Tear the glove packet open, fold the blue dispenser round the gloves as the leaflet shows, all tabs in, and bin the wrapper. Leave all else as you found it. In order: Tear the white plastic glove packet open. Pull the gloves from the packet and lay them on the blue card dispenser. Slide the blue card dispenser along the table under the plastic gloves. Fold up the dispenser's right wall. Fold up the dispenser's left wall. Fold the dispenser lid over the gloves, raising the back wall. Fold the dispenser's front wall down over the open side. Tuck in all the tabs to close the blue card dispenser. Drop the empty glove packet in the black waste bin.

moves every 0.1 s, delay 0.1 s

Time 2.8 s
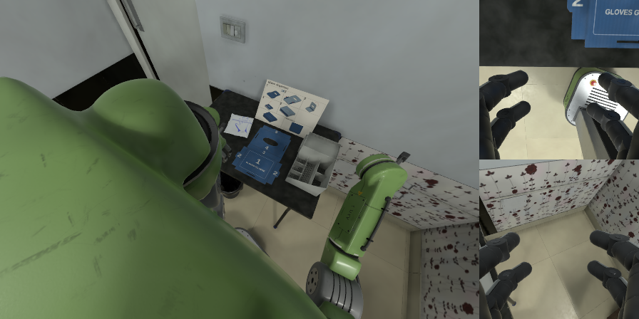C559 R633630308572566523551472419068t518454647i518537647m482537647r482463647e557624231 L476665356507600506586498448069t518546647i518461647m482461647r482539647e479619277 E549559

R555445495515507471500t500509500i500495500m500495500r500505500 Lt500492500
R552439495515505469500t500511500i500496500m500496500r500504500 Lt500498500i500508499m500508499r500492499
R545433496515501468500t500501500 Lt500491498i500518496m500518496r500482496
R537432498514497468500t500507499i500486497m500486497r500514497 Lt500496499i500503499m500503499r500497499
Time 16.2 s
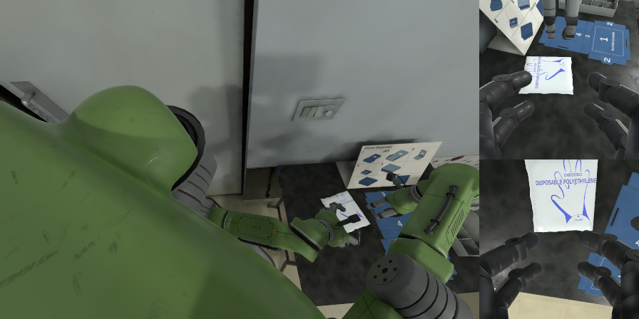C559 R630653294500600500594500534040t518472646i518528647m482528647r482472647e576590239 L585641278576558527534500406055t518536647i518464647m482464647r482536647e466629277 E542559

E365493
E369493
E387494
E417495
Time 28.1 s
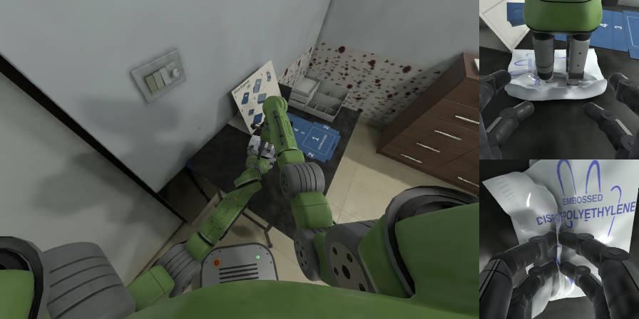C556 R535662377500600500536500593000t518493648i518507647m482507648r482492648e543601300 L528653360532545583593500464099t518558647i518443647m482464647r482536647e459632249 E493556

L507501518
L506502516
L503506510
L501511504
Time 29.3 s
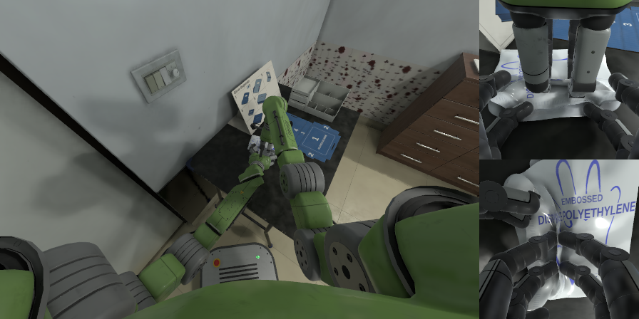C556 R535662377500600500536500593000t518493648i518507647m482507648r482492648e543601301 L532661370532544584593500464099t518558647i518443647m482463646r482535646e465633257 E493556

L498521498
hold
hold
R501496503
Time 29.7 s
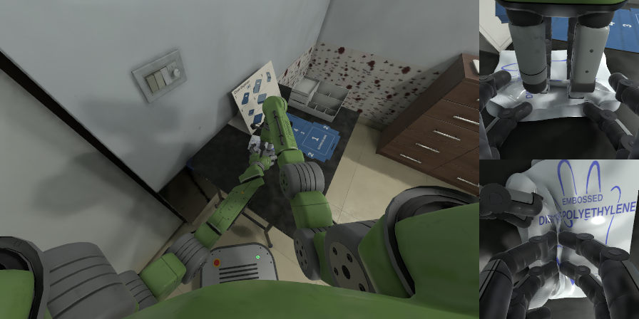C556 R535662378500600500536500593000t518493648i518507647m482507648r482492648e544601302 L533661371532543584593500464099t518558647i518443647m482463646r482535646e465633257 E493556

R502490505
R503487506
R503487507
R503485508r500540473
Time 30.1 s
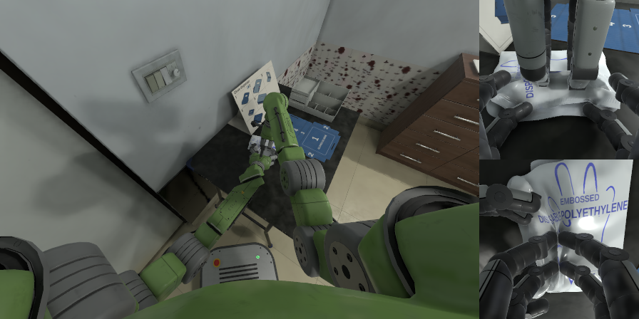C556 R535659379500600500536500593000t518492648i518506647m482507648r482492648e544599303 L533661371532543585593500464099t518558647i518443647m482464646r482534646e465633257 E493556

R503483508501500500500
R504480509e501493507 Le498501497
R505479509e502493507
R505478508e502492507
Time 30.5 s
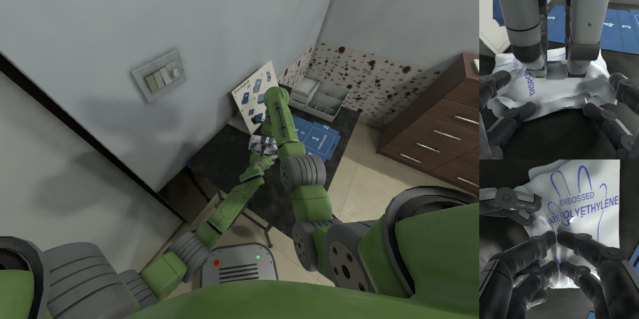C556 R536655380500600499535501594000t518491649i518505647m482507648r482492648e543597304 L533661371533542585593501463099t518558647i518443647m482469646r482535647e465633257 E493556

R504480507e502493505
R503483505e501494505
R502484504e501492504
R502484504e501491505
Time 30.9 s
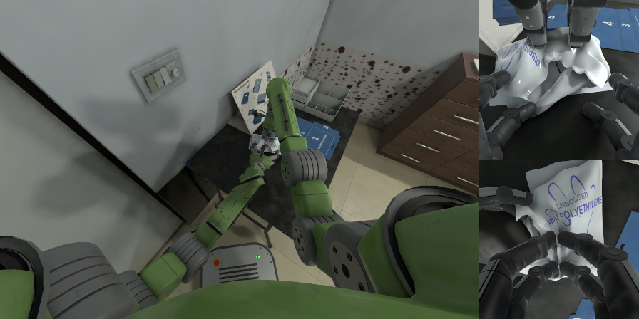C556 R537648383500600500535500594000t518492649i518506647m482507648r482492649e544594307 L533661371532542585593502463099t518558647i518443647m482468646r482536647e465633257 E493556

R503485504e501492505
R502493504
R502501503
R501502502
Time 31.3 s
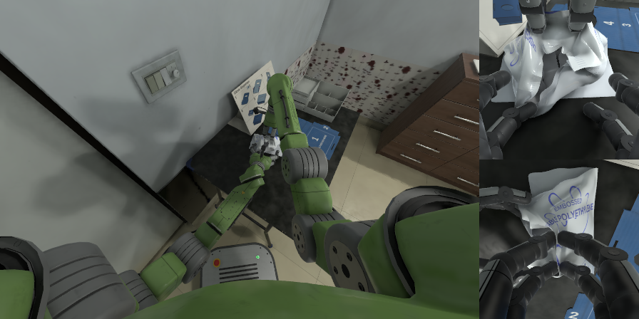C556 R537645384500600500535500594000t518492649i518506647m482507648r482492648e544593308 L533661371532542585593502463099t518558647i518443647m482468646r482536647e465633257 E493556

hold
hold
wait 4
R501506503
R502513505
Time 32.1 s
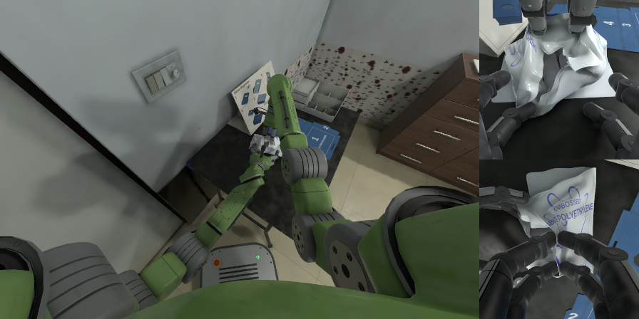C556 R537646384500600500536500593000t518492649i518506647m482507648r482492648e544593308 L533661371532542585593502463099t518558647i518443647m482468646r482536647e465633257 E493556

R502515505
R501516505
R501516505
R501515504
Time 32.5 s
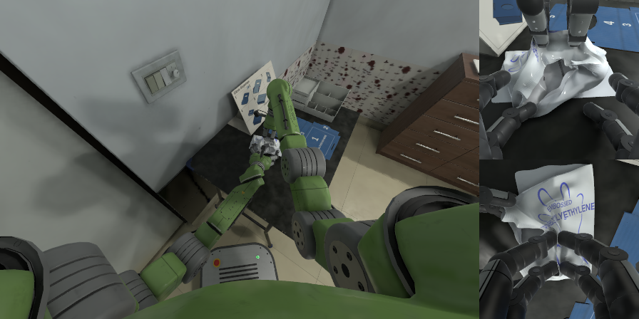C556 R538652386500600500536500593000t518492649i518506647m482507648r482492648e544595310 L533661371532542585593502464099t518558647i518443647m482468645r482536647e465633257 E493556

R501509502
hold
R500500500
hold
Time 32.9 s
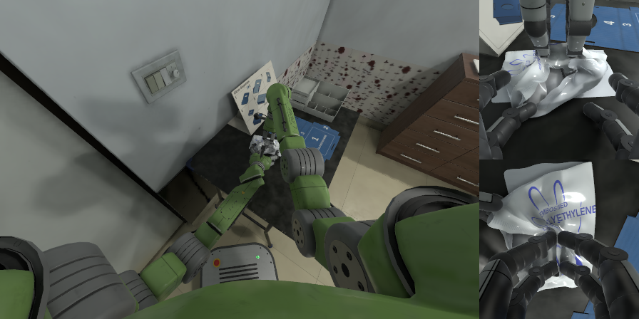C556 R539656387500600500536500593000t518492649i518506647m482507648r482492648e544597311 L533661371532543585593502464099t518558647i518443647m482468645r482536647e465633257 E493556

hold
hold
hold
R499501501
hold
hold
R500500500
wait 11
L495511496
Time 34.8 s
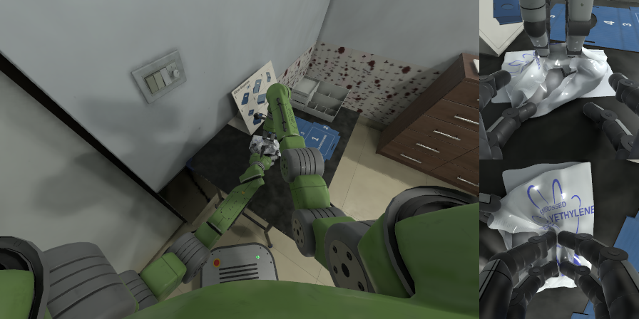C556 R539656388500600500536500593000t518492649i518506647m482507648r482492648e544597311 L533661371532543585593502464099t518558647i518443647m482468645r482536647e465633257 E493556

L495503496
L496495497
R500498499 L498488497
R499490498 L498482494497501499500
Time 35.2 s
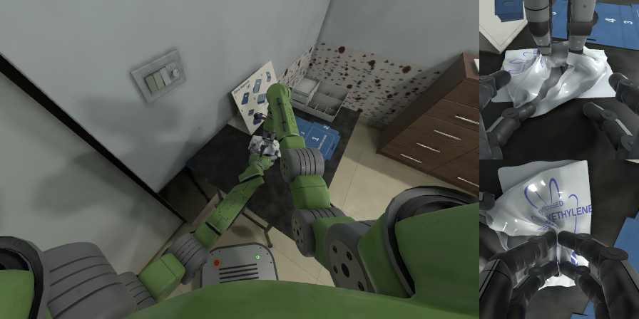C556 R538657387500600500536500593000t518492649i518506647m482507648r482492648e544597310 L532661369532545583593501464099t518558647i518443647m482466646r482536647e464632256 E493556

R499482497 L497481491496502501500
R499479497 L495483489494502502500
R499479498 L495486489493502503500
R499479498 L497492493
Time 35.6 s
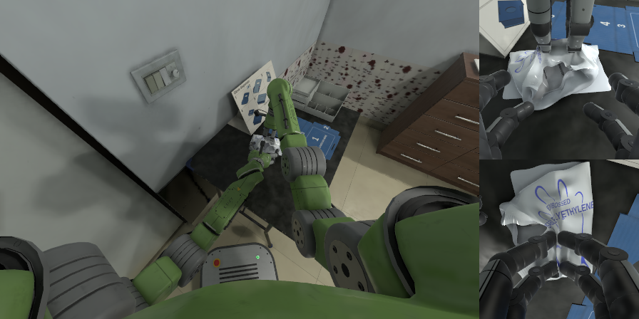C556 R538649387500600500536500593000t518492649i518506647m482507648r482492648e544593310 L530653365533552579592500462099t518558647i518443647m482464647r482536647e463629255 E493556

R499480498e500493502
R499480498e500497504 L500499499e501501501
R499479498e500494503
R499479497e500490504
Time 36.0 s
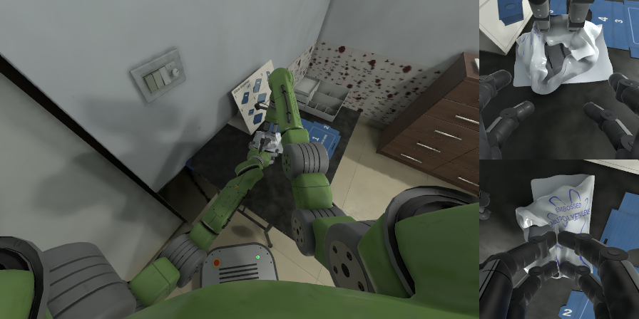C556 R538641386500600500536500593000t518492649i518506647m482507648r482492649e544590310 L530651364533554578592500461099t518558647i518443647m482464647r482536647e463628255 E493556

R499479497
R499479498
R499481498
R499488498
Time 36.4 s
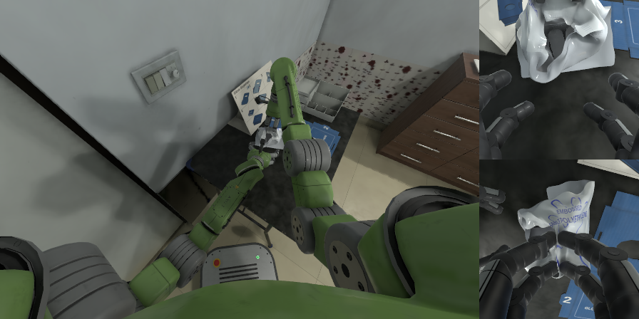C556 R538633386500600500536500593000t518492649i518506647m482507648r482492649e544586310 L530652364533554578592500461099t518558647i518443647m482464647r482536647e463629255 E493556

hold
hold
hold
hold
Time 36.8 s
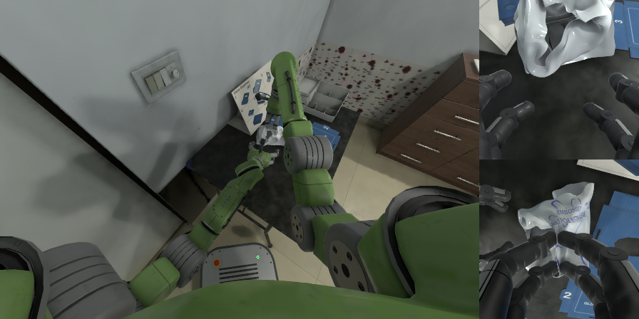C556 R538630386500600500536500593000t518492649i518506647m482507648r482492649e544584310 L530652364533554578592500461099t518558647i518443647m482464647r482536647e463629254 E493556

hold
R500499498
R500499497
hold
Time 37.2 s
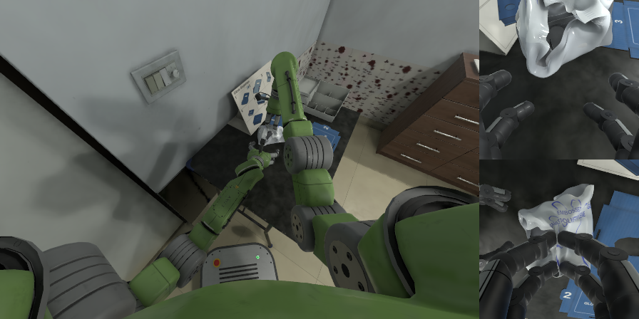C556 R538630385500600500536500593000t518492649i518506647m482507648r482492649e544584310 L530652364533554578592500461099t518558647i518443647m482464647r482536647e463629254 E493556

hold
hold
hold
hold
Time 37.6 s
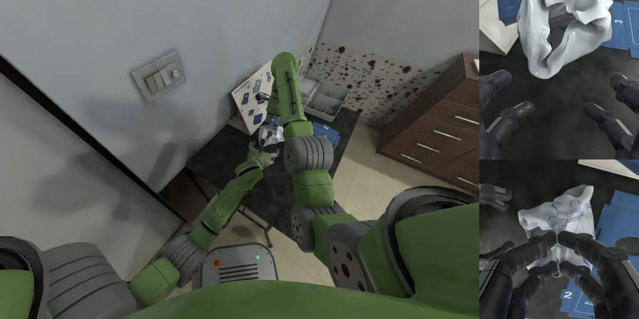C556 R538630385500600500536500593000t518492649i518506647m482507648r482492649e544584310 L530652364533554578592500461099t518558647i518443647m482464647r482536647e463629254 E493556

hold
hold
hold
hold
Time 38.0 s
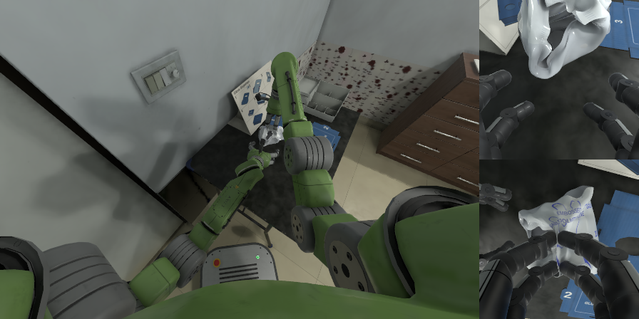C556 R538630385500600500536500593000t518492649i518506647m482507648r482492649e544584310 L530652364533554578592500461099t518558647i518443647m482464647r482536647e463629254 E493556

hold
hold
hold
hold
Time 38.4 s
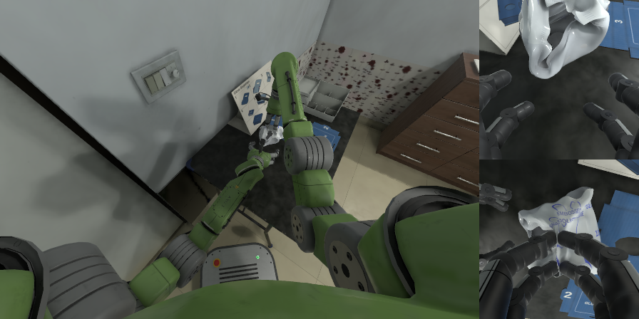C556 R538630385500600500536500593000t518492649i518506647m482507648r482492649e544584310 L530652364533554578592500461099t518558647i518443647m482464647r482536647e463629254 E493556

hold
hold
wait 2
R499508497 L497501494
R498517495e500516498 L495501489e497501495
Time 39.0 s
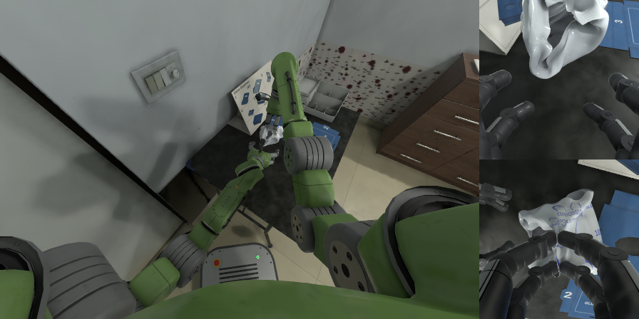C556 R538630385500600500536500593000t518492649i518506647m482507648r482492649e544584310 L530652364533554578592500461099t518558647i518443647m482464647r482536647e463629254 E493556

R497520494e499518497 L497500492e496503495
R497519495e499508498 L499499497e499503499
R498519496e500514497 Le500500501
R499520496
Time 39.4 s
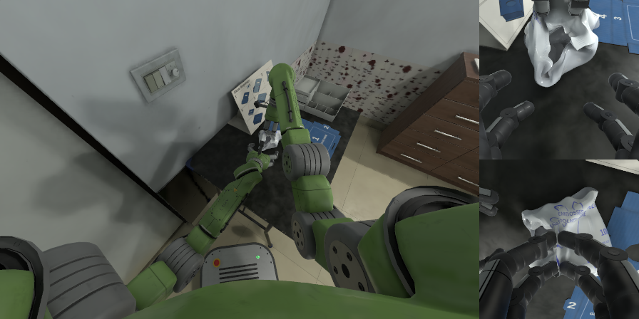C556 R537638383500600500536500593000t518492649i518506647m482507648r482492649e544589308 L529651361533554578592500461099t518558647i518443647m482464647r482536647e462629252 E493556

R500519498
R500517501
R501516504
R502516505
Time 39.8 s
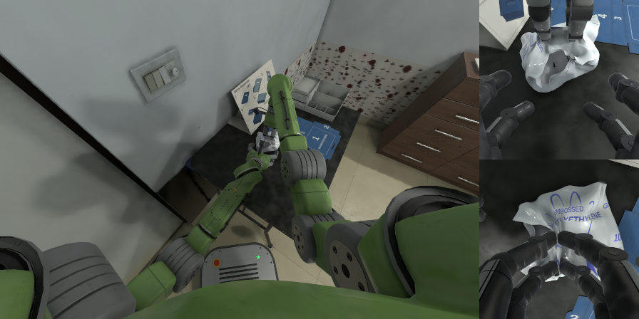C556 R537647384500600500536500593000t518492649i518506647m482507648r482492649e544595307 L529651361533554578592500461099t518558647i518443647m482464647r482536647e462628252 E493556

R502515506
R502514505
R501508503
hold
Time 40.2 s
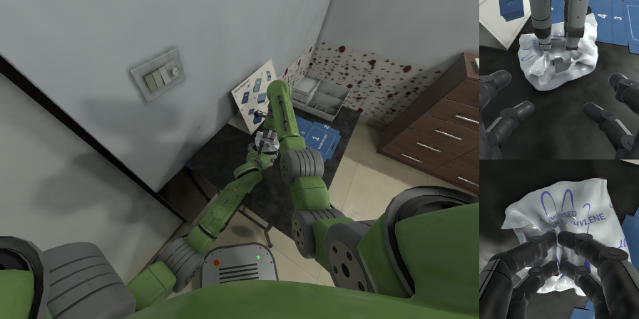C556 R538654386500600500536500593000t518492649i518506647m482507648r482492649e544598309 L529651361533554578592500461099t518558647i518443647m482464647r482536647e462628252 E493556

hold
hold
hold
hold
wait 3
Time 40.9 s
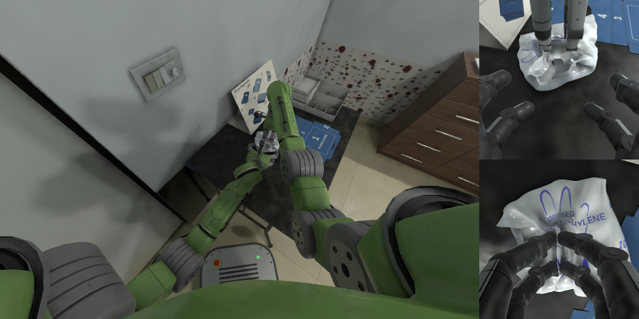C556 R538654386500600500536500593000t518492649i518506647m482507648r482492649e544598310 L529651361533554578592500461099t518558647i518443647m482464647r482536647e462628252 E493556

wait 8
Lm500509500r500491500
Lm500507502r500493502
Lm500507502r500493502
Lm500508501r500492501
Lm500510499r500490499
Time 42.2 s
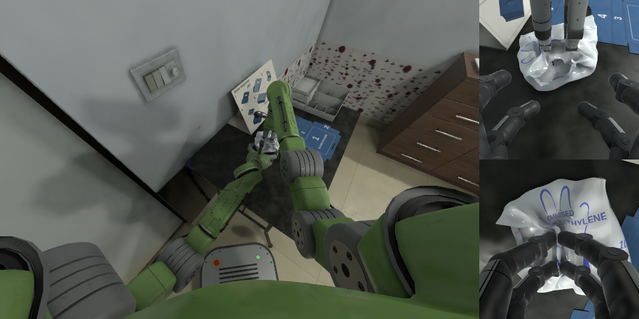C556 R538654386500600500536500593000t518492649i518506647m482507648r482492649e544598310 L529651361533554578592500461099t518558647i518443647m482473648r482527648e462628252 E493556

Lm500511499r500489499
Lm500510499r500490499
Lm500507499r500493499
hold
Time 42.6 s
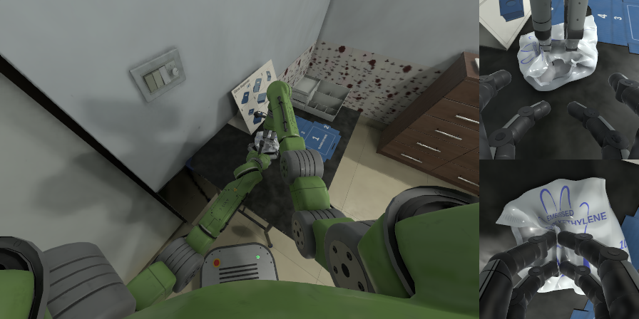C556 R538654386500600500536500593000t518492649i518506647m482507648r482492649e544598310 L529651361533554578592500461099t518558647i518443647m482484647r482516647e462628252 E493556

hold
hold
L503500507e504492507
L507501515e509491514
L509501518e511494517
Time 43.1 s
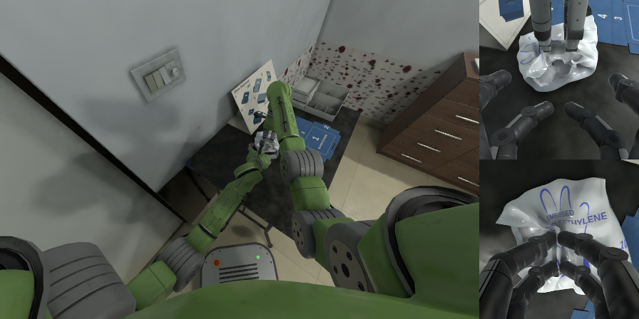C556 R538654386500600500536500593000t518492649i518506647m482507648r482492649e544598310 L529652363533554578592500461099t518558647i518443647m482487647r482513647e462628253 E493556

L509502517e511497517
Re500499501 L508501516e510497516
L506502515
R500497499 L505503513
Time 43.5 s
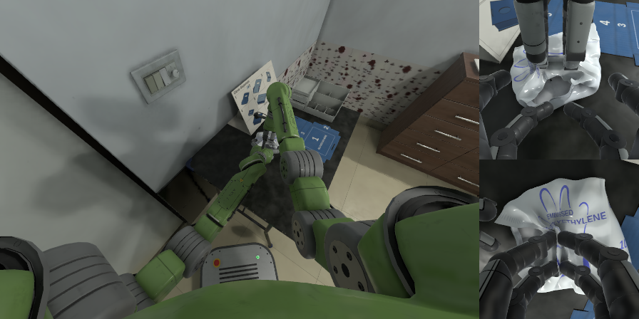C556 R538655386500600500536500593000t518492649i518506647m482507648r482492649e544598309 L533653371533554577592500461099t518558647i518443647m482487647r482513647e467626260 E493556

R500496500 L505504510
R500495501 L504505509
R501495501 L503506509
R501494501 L503506507
